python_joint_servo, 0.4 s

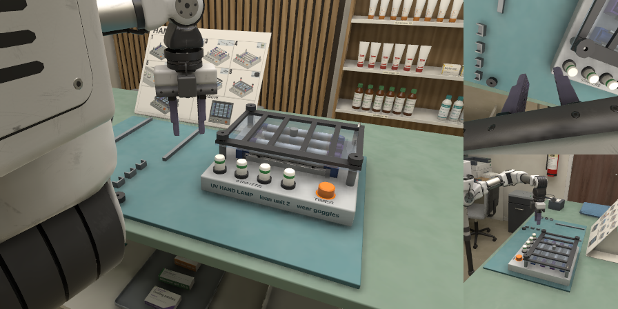R joints -74 99 78 116 77 96 103, 653 104 139, 1 0 -100, 53 -85 0, 39. Torso joints 620. Base. Camera 145 -184 394, 82 32 -48, 36 -93 1
arm.servo_j([-1.285, 1.731, 1.365, 2.033, 1.339, 1.677, 1.803])
arm.gripper.move(0.039)
torso.move(0.620)
base.move(0.000, 0.000, 0.000)

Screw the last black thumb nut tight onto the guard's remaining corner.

arm.servo_j([-1.527, 1.715, 1.408, 2.182, 1.360, 1.623, 1.391])
arm.gripper.move(0.042)
